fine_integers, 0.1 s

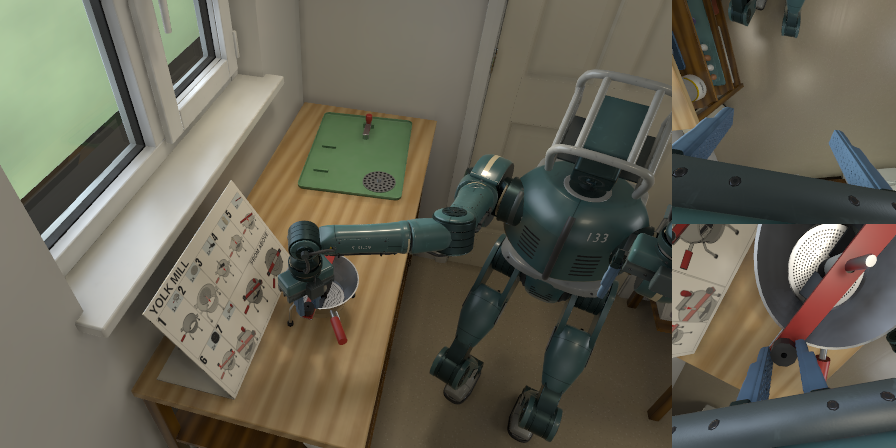R 544 -405 149, 0 0 -100, -93 37 0, 28. L 385 157 401, 0 0 -100, 0 100 0, 110. Base. Camera 1069 30 1054, -60 -41 -69, -57 82 0
54355,-40529,14919,17639,-25963,25,2773,38519,15734,40104,-1,31397,-12,11000,0,0,0

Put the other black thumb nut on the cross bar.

54405,-40616,14520,11106,-29357,18,0,38595,15703,40071,-4,31404,-8,11000,-2,-3,0
